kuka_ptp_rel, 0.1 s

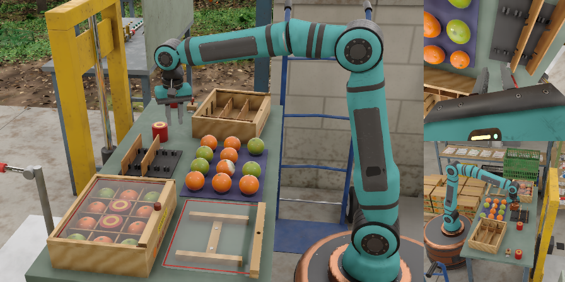R joints 3 7 95 -1 77 56, 728 -42 929, 1 -2 -100, 86 52 0, 26. Base. Camera 225 1265 1570, 25 -85 -46, -96 -27 -2

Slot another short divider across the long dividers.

PTP_REL {A1 -1.56, A2 1.32, A3 -1.10, A4 0.06, A5 -0.16, A6 6.93}
